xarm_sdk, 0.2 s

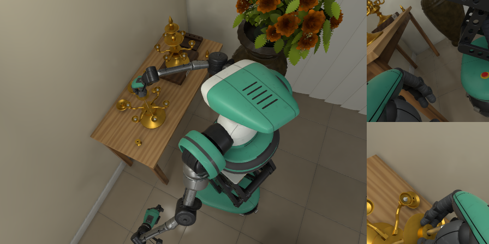R 557 148 1011, 2 -2 -100, 90 44 1, 19, tips 13 33 125, 21 66 127, 4 69 126, -10 40 66, -21 39 59. L 89 508 624, 5 -25 -97, -48 84 -25, 24, tips 14 -27 124, 24 -66 125, 7 -66 125, -10 -40 66, -22 -40 60. Base. Camera -162 383 2022, 38 -24 -89, -68 -73 -9
right.set_servo_cartesian([556.6, 147.8, 1011.3, 179.6, 1.7, 116.2])
right.set_gripper_position(171)
right.move_thumb(13.2, 33.1, 125.1)
right.move_index(21.0, 65.8, 127.3)
right.move_middle(4.1, 69.0, 125.9)
right.move_ring(-10.0, 40.2, 65.7)
right.move_little(-20.8, 39.2, 59.5)
left.set_servo_cartesian([89.4, 507.8, 624.3, -165.6, -4.5, -151.1])
left.set_gripper_position(210)
left.move_thumb(14.4, -27.3, 124.2)
left.move_index(23.7, -65.8, 125.4)
left.move_middle(6.5, -66.2, 125.1)
left.move_ring(-9.7, -39.8, 65.8)
left.move_little(-21.8, -39.6, 59.5)
base.move(0.0, 0.0, 0.0)

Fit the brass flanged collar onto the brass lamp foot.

right.set_servo_cartesian([556.2, 147.1, 1013.0, 179.5, 1.8, 116.2])
right.set_gripper_position(38)
right.move_thumb(13.1, 48.7, 120.3)
right.move_index(20.6, 61.6, 126.4)
right.move_middle(4.5, 61.1, 123.0)
right.move_ring(-10.1, 40.2, 65.4)
right.move_little(-20.5, 39.2, 59.5)
left.set_servo_cartesian([89.1, 507.5, 624.7, -165.6, -4.4, -151.1])
left.set_gripper_position(213)
left.move_thumb(14.5, -27.2, 124.2)
left.move_index(24.1, -66.7, 125.2)
left.move_little(-21.7, -39.6, 59.6)
base.move(-0.1, -0.1, 0.0)
